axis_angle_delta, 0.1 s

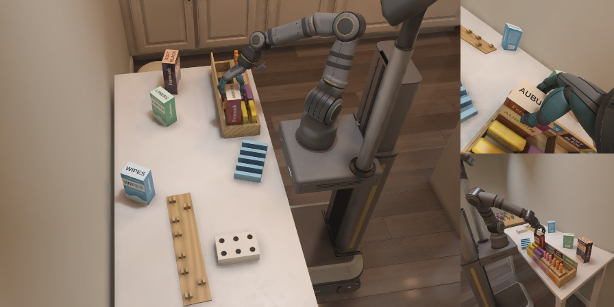R 340 -180 176, 1 25 -97, 100 1 1, 47, tips 13 7 104, 18 66 105, 4 67 106. Base. Camera 534 1112 1373, -9 -64 -76, -99 14 1

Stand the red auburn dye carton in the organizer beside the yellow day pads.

position: -0.1 0.0 -0.6; gripper: 3.2; thumb: 0.0 1.1 -0.1; index: 0.1 -0.7 0.0; middle: -0.1 -0.4 -0.1
base: 0.0 0.0 0.0
